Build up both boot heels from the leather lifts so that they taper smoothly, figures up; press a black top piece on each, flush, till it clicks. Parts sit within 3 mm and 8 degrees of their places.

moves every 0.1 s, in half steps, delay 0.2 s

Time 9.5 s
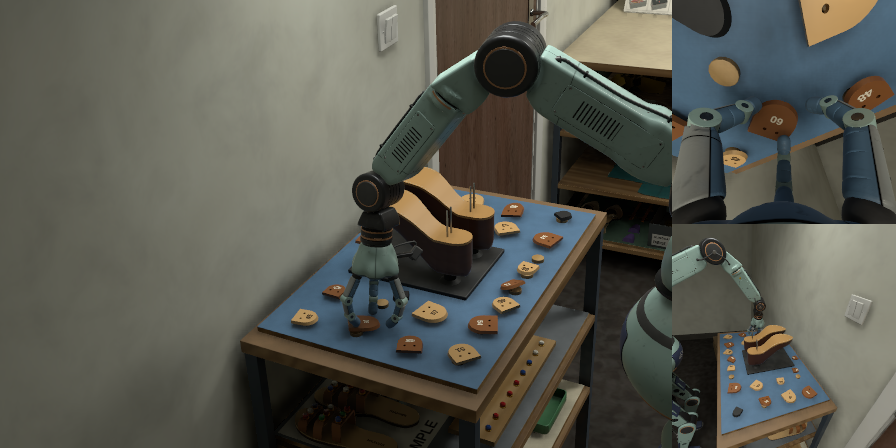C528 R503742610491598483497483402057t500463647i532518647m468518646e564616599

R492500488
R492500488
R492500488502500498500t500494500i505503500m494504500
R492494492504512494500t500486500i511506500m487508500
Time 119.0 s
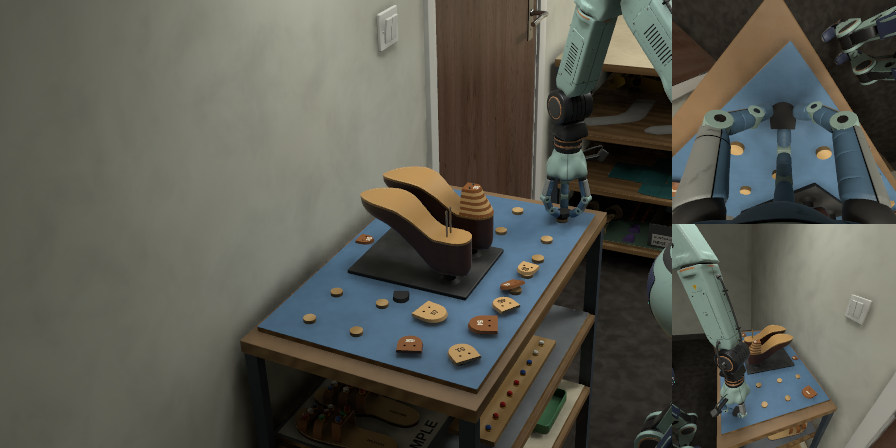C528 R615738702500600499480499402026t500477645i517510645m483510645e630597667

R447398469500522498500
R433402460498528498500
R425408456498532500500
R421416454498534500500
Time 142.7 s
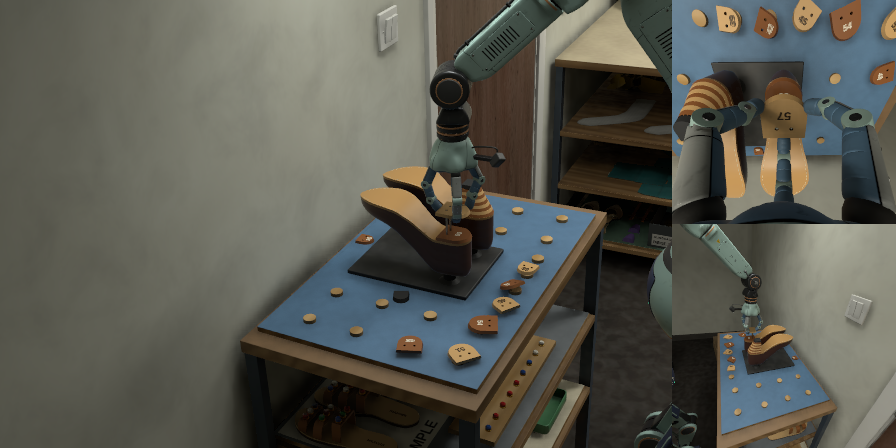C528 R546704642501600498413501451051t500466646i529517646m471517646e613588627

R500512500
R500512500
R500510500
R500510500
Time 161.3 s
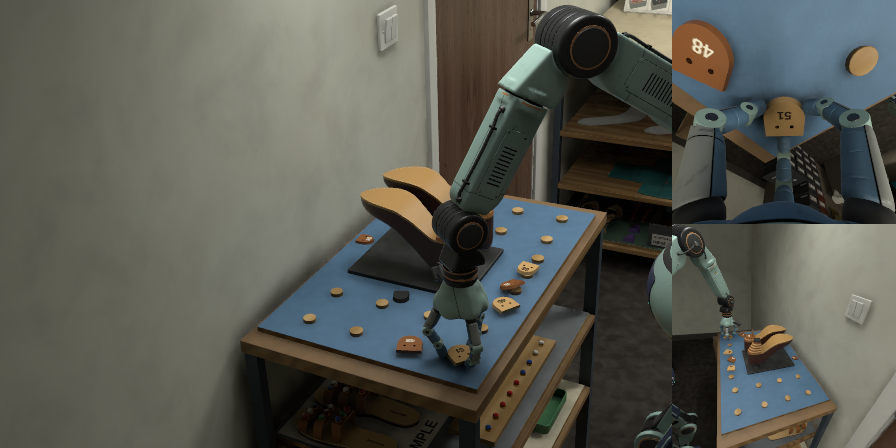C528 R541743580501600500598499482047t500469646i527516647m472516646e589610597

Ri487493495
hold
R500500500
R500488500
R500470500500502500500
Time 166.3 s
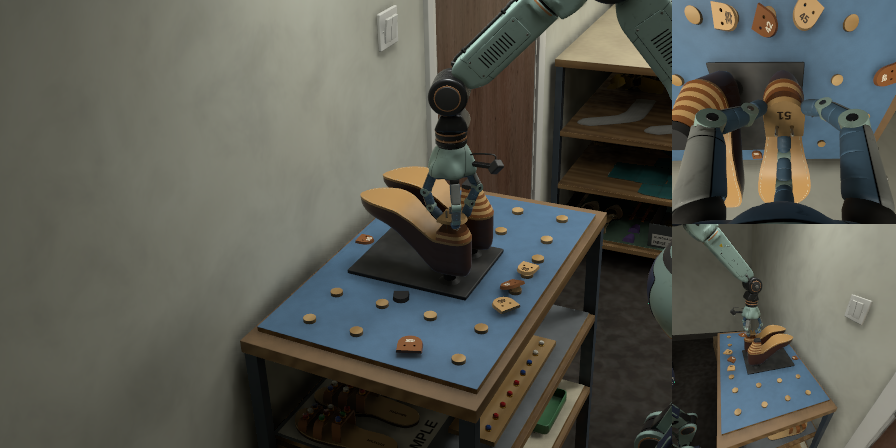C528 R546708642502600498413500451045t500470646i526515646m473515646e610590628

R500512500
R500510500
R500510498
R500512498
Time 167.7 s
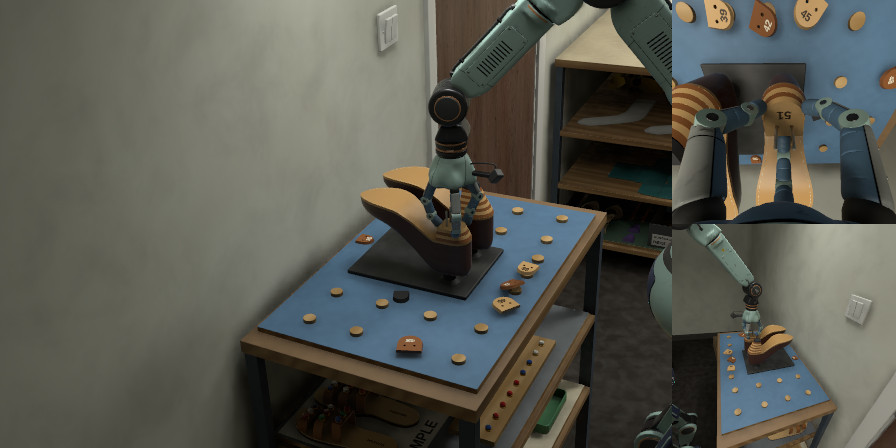C528 R546712642502600498413500451047t500469646i527516646m472516646e608591628

Rt500498500m499501500
Rt500498500i501501500
Ri501501500m499501500
R500490500t500499500
R500476500t500499500i501500500
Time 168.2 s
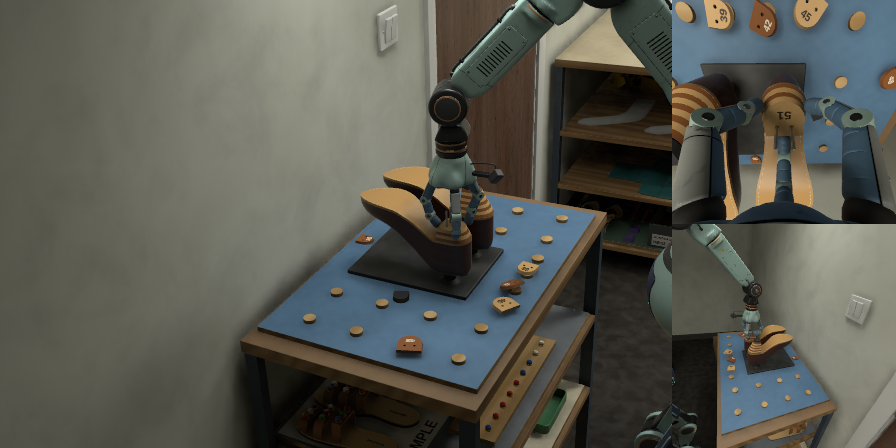C528 R546712642502600498413500451053t500465646i530518646m470517646e608591628

R498452492500490500500t500492500i507504500m493504500
R491424480500476500500
R479424463500454502500
R468454439500430502500
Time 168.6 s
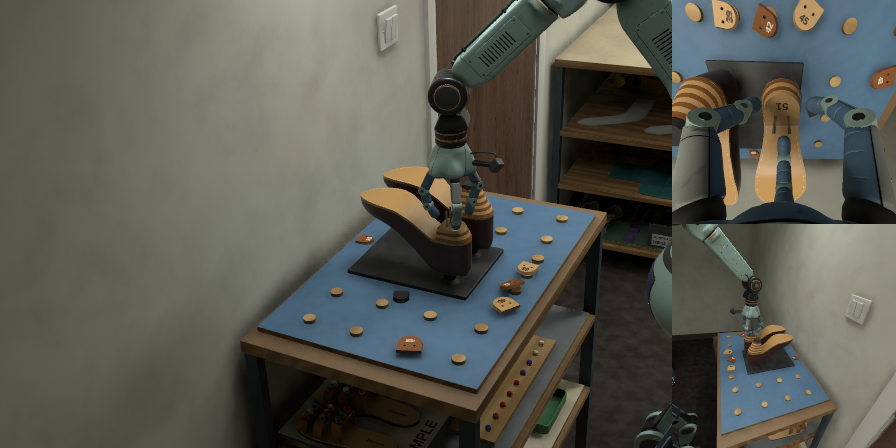C528 R545704641502600498416500446063t500460646i534520646m466520646e611589627

R458480419500414502500
R452494413500412502500
R451502411500412502500
R451508409500410502500
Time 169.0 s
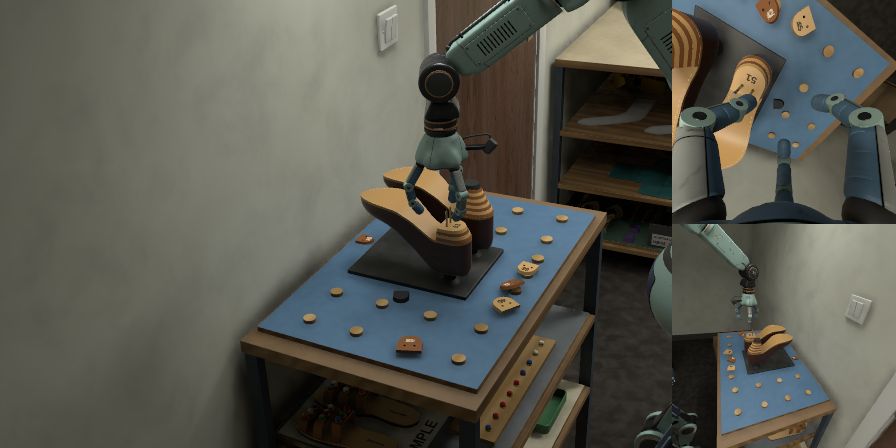C528 R538695627501600499455499411070t500457646i537522646m463522646e612587622

R453528411500410502500
R454560415500414502500
R456590419500418502500
R460604427500424502500
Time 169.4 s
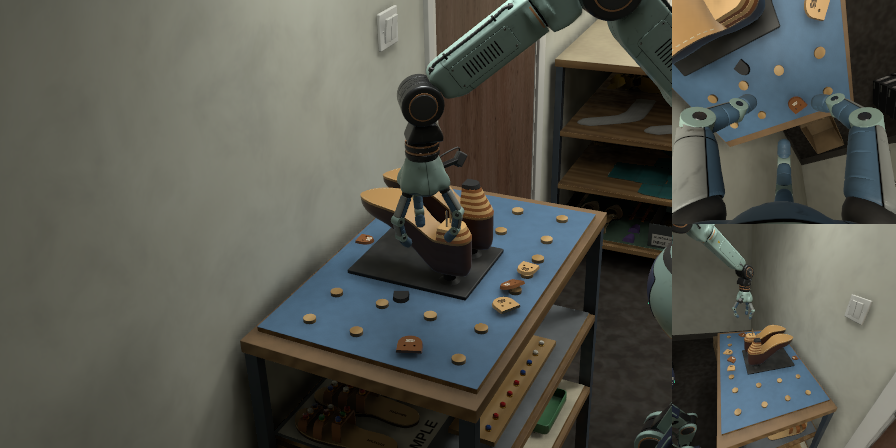C528 R528699607501600500521499402070t500457646i537522646m463522646e604593614

R466616437500430502500
R475622455500444502500
R485602474498466502500
R494568490498486502500
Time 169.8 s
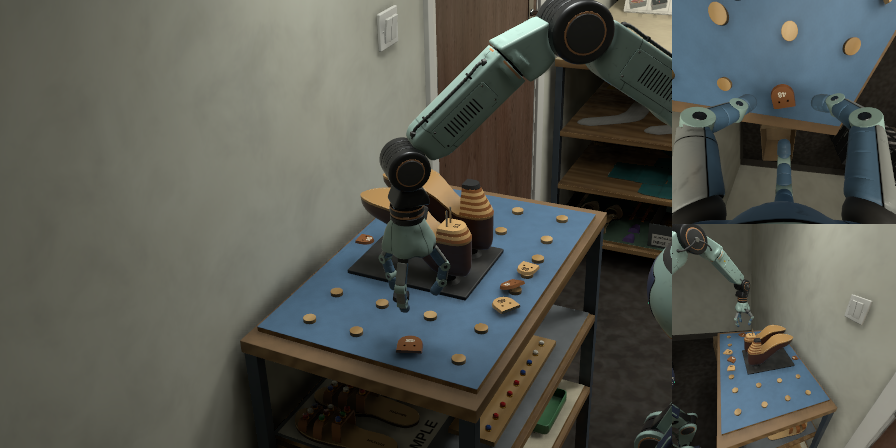C528 R519726592501600501572499430070t500457646i537522646m463522646e587611604

R498536498500496502500
hold
hold
R500500502
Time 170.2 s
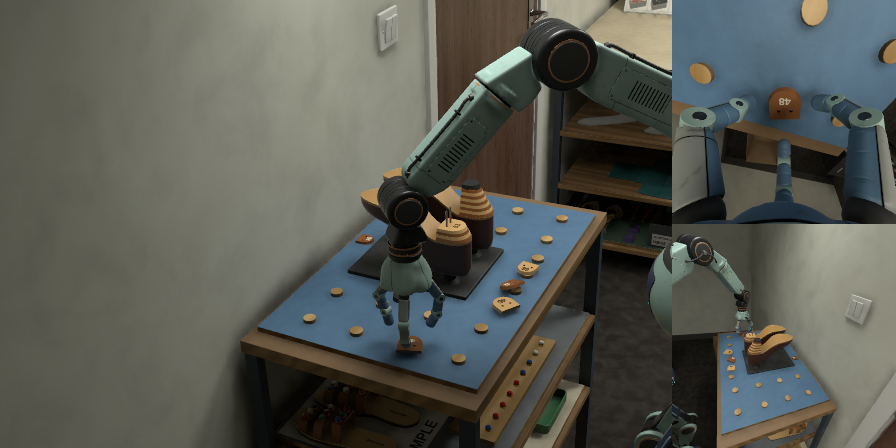C528 R518735590501600500576500436070t500457646i537522646m463522646e583617603

hold
hold
R502510500t500503500i497498500m503498500
R502522502i496497500m504498500
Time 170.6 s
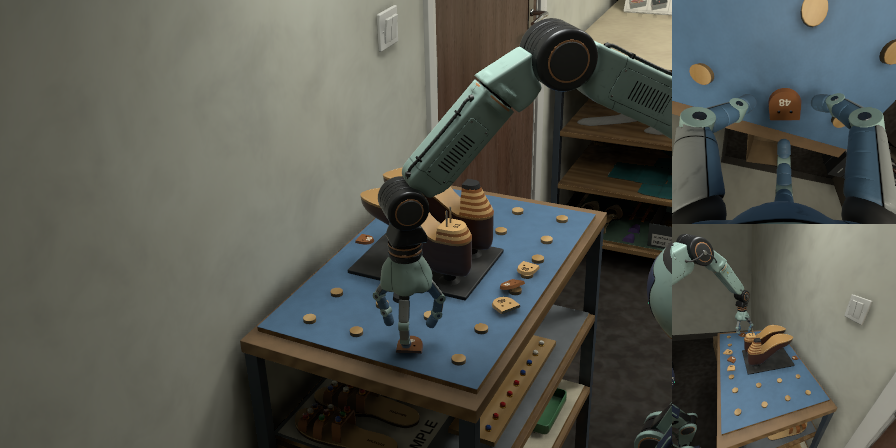C528 R518736590501600500576500435070t500457646i537522646m463522646e583617603

R500532502i498499500m502499500
R500534502t500504500i495497500m504498500
R500528500t500501500i501500500m500500501
R500516500t500505500i496497500m504498500
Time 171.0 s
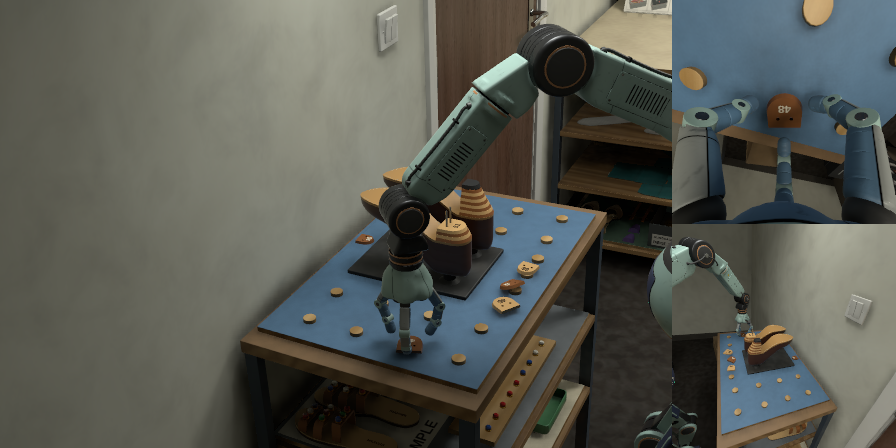C528 R519741591501600500576500435064t500460646i534520646m465520646e582619603

Rt500503500i499499500m501499500
R500502500t500504499i494497499m506497499
Rt500504500i496498500m504498500
Rt500504500i496498500m504498500
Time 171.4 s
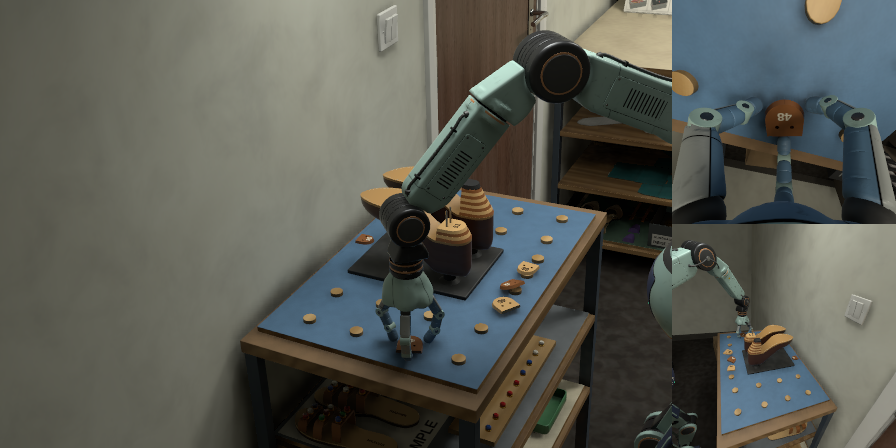C528 R519744591501600500576500435056t500464646i531518646m468519646e581621603

Rt500504501i497498501m503498501
Rt500504500i496498500m503498500
Rt500504500m504498500
Rt500503499i495497498m505497498
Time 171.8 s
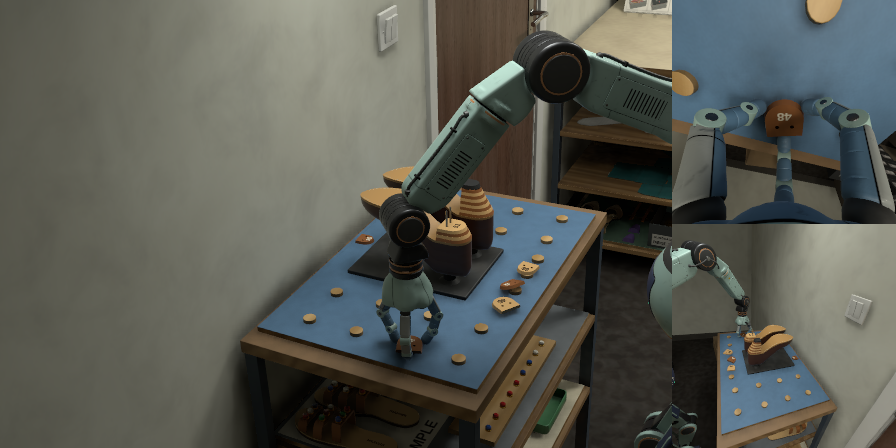C528 R519744591501600500576500435047t500469647i527515647m472516647e581621603

Rt500507497i490494496m510494496
Rt500510496i486492494m514492494
Rm513493495
hold
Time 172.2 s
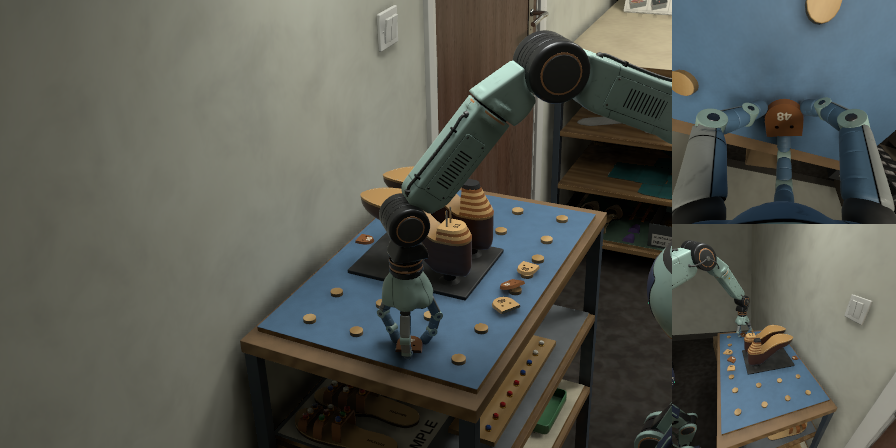C528 R519744591501600500576500435043t500471646i526514646m474515646e581621603

Ri487493495
R500498500
R500486500
R502466502
R506428508500510500500
R508394516500522500500
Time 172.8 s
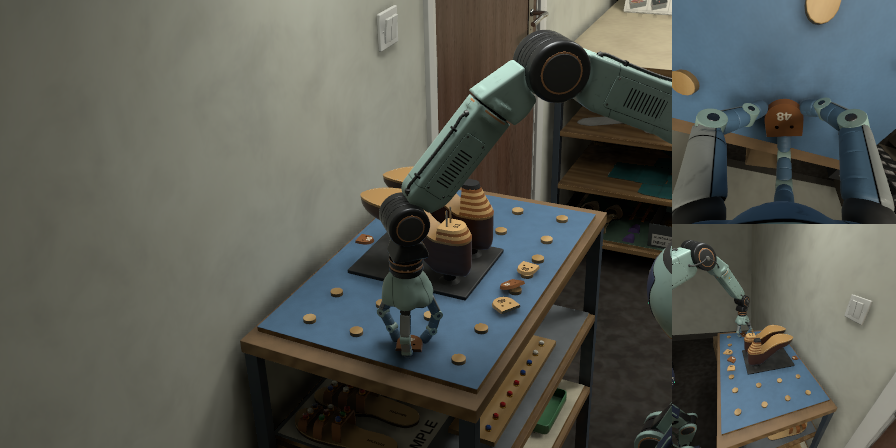C528 R519741591501600500576500435043t500471646i525514646m474515646e582619603

R519376535500544498500
R530380555498564498500
R536386571498576498500
R540398579500580496500
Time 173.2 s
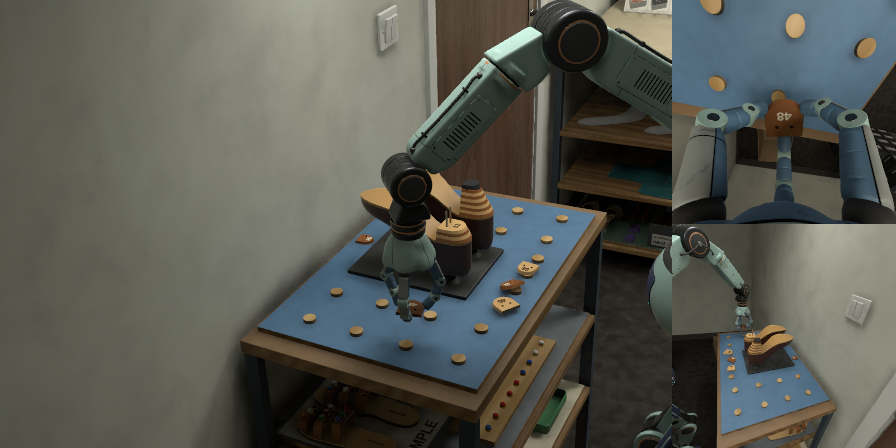C528 R521723594500600500564500423043t500471646i525514646m474515646e589608606

R544426585500584496500
R546458587500588496500
R547480593502592496500
R547494591502590496500
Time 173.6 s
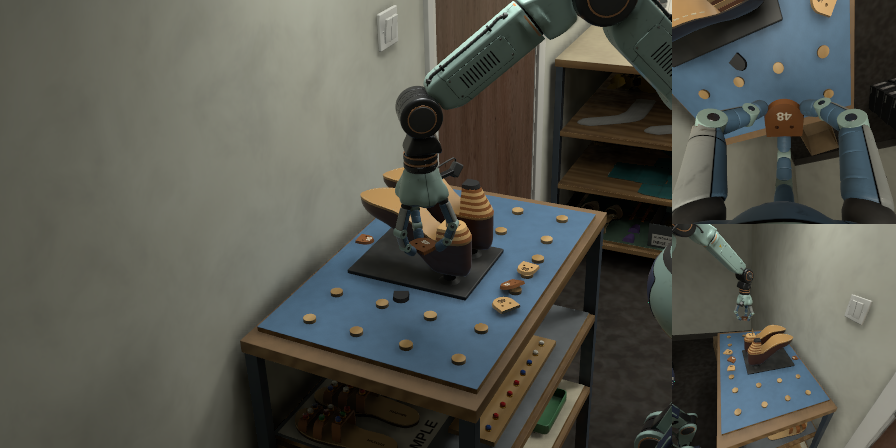C528 R529701611501600499511499401043t500471646i525514646m474515646e603594615

R545500589502590496500
R542500585502588496500
R536502569502576496500
R527502551502562496500
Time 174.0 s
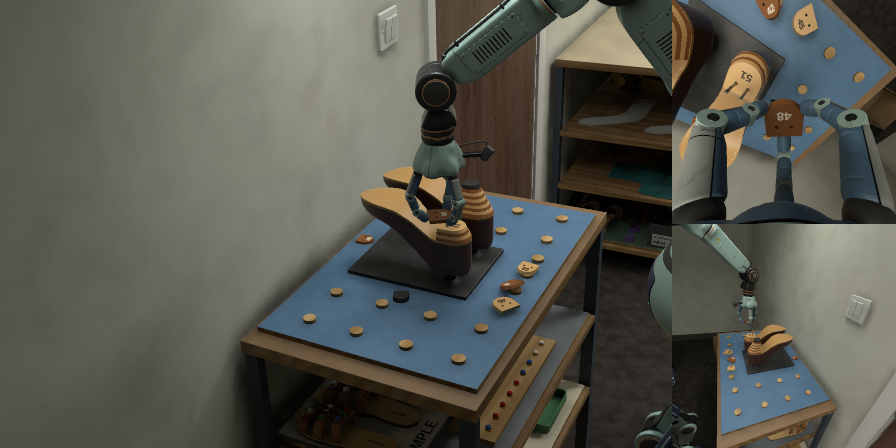C528 R539699631502600499445500417043t500471646i525514646m474515646e610589622

R515506528502536498500
R504510510500514500500
R500508504500504500500
R500504502
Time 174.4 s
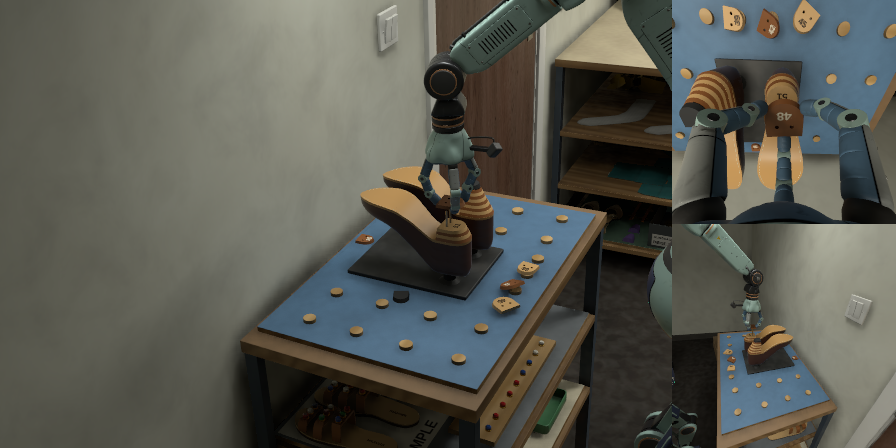C528 R545699642504600498414502449043t500471646i525514646m474515646e613588627

R500502500
hold
hold
hold
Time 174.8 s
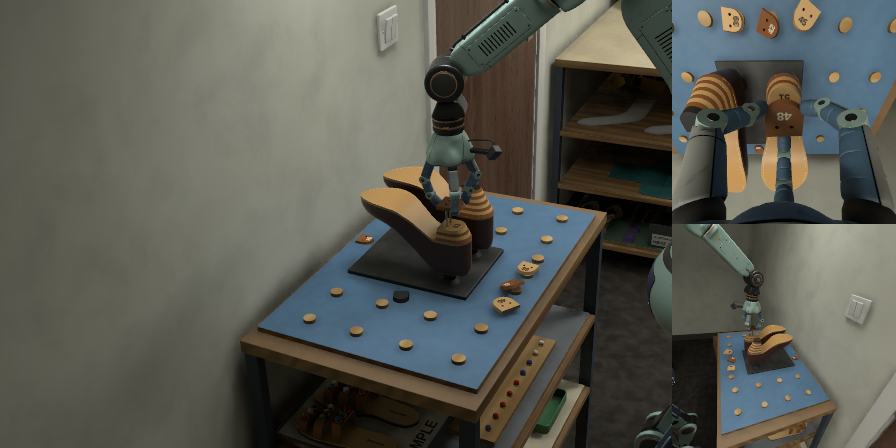C528 R545700642503600498413502451043t500471646i525514646m474515646e613588627

R500502500
R502506500500502502500
R502508498500502504500
R502508498
R500508500
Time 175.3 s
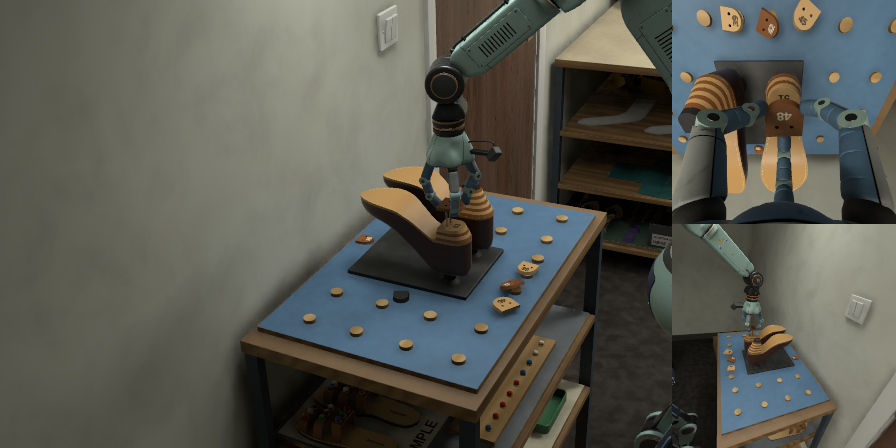C528 R545701642503600498413502451043t500471646i525514646m474515646e613588627

hold
R500504500
R500504500
R500504500
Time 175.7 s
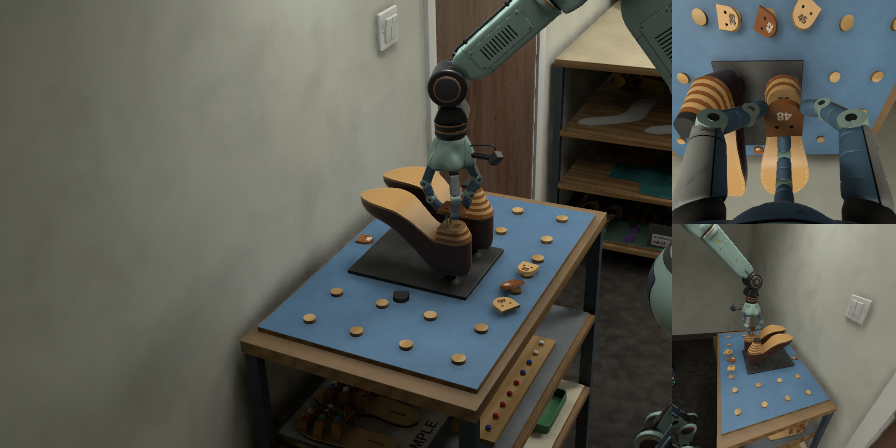C528 R545703642502600498412501452043t500471646i525514646m474515646e612588627

R500502500
R500504500
R500508500
R500512500
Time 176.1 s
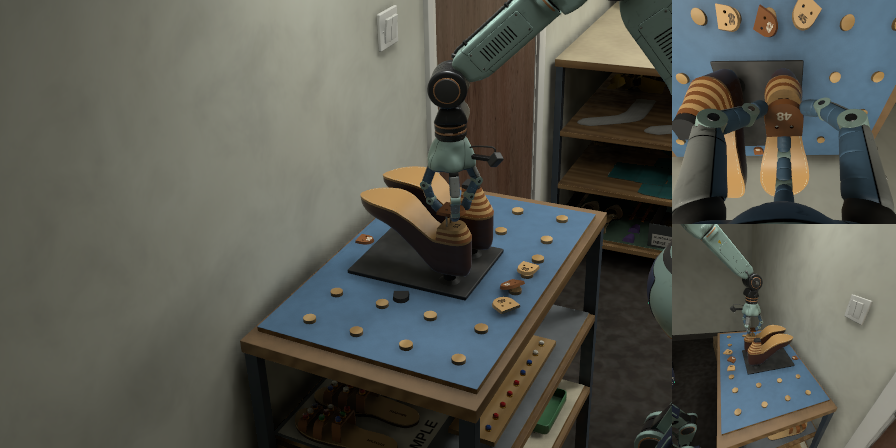C528 R545703642502600498412501452043t500471646i525514646m474515646e612588627

R500512500
R500510500
R500510500
R500512500
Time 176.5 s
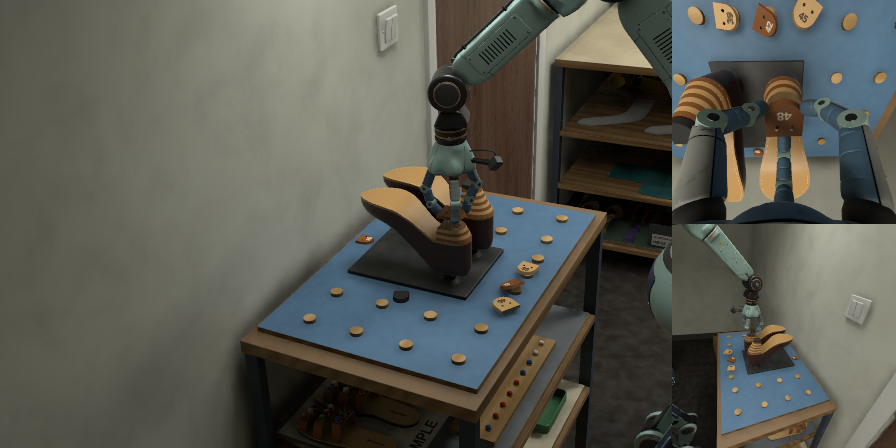C528 R545706642502600498412501452043t500471646i525514646m474515646e611589628

R500512500
R500510500
R500510500
R500510500
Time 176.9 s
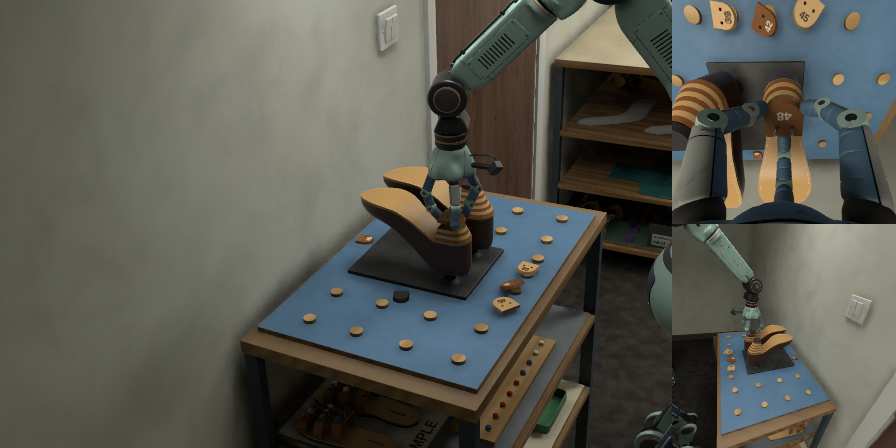C528 R545708642502600498412501452043t500471646i525514646m474515646e610590628

R500510500
R500508500
hold
hold
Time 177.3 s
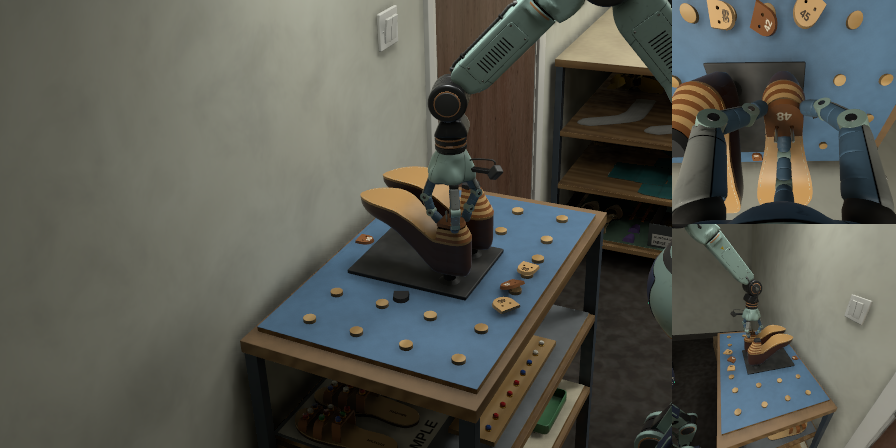C528 R545710642502600498412501452043t500471646i525514646m474515646e609591628

hold
Rt500505498i493497498m506496498
Rt500499500i499500500m501500500
Rt500498500i502501500m498501500
Rt500497500i503501500m498502500
hold
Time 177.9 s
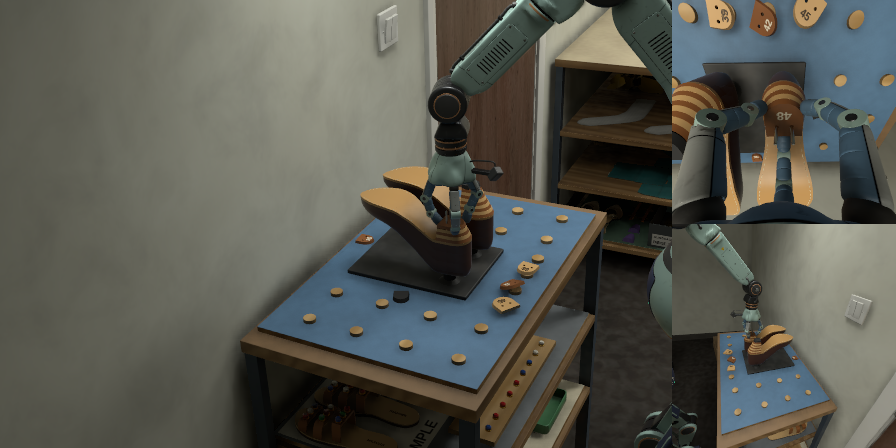C528 R545711642502600498412501452045t500470646i526515646m473515646e609591628

Ri502501500
R500492500t500499500i501501500m499500500
R500478500i501501500
R502460498498494500500t500496500i503503500m496502500
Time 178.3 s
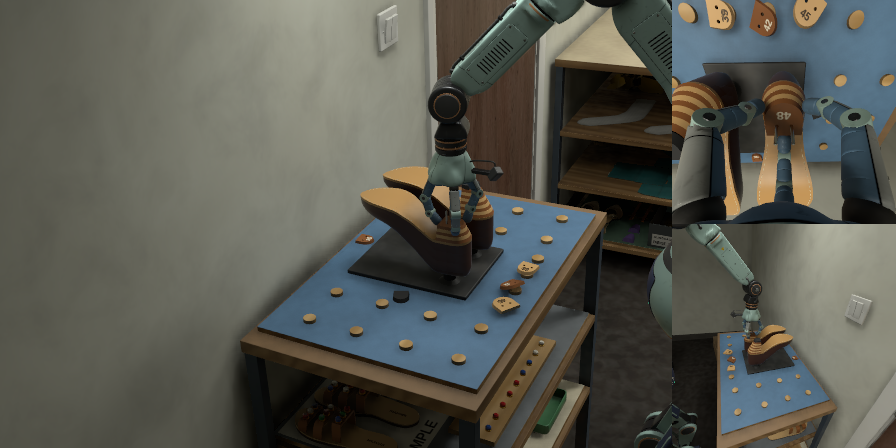C528 R545711642502600498412501452050t500467646i529516646m472517646e609591628

R504442496500480500500
R506448494500458502500
R512472488500436502500
R517492480502422502500i501500500
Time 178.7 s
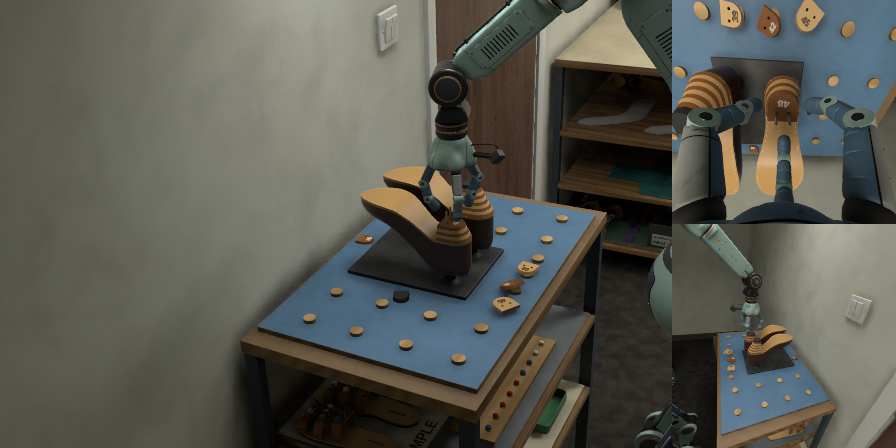C528 R546701642501600498418500442057t500463646i531518646m468518646e613588627

R521498473502418502500
R529500465502414502500
R533500461502416502500
R535500459502414500500
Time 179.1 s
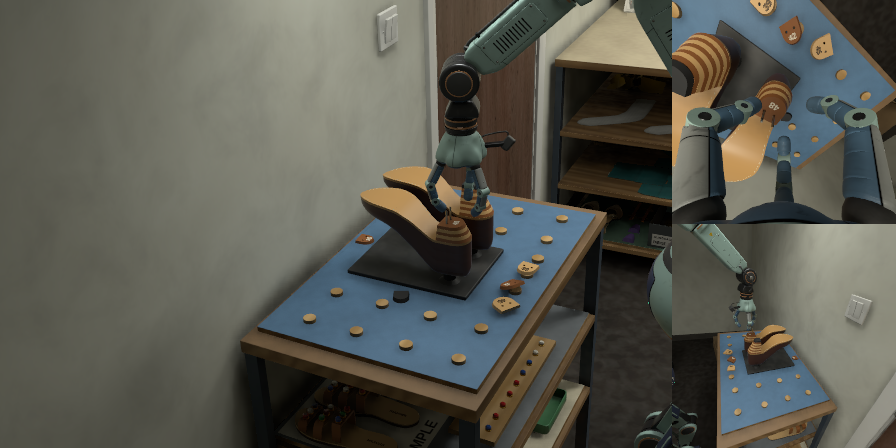C528 R550699637500600499463499407058t500463646i532519646m468519646e618584625

R533500459502416500500
R533500459502414500500
R535502459502414500500
R535516461502414500500
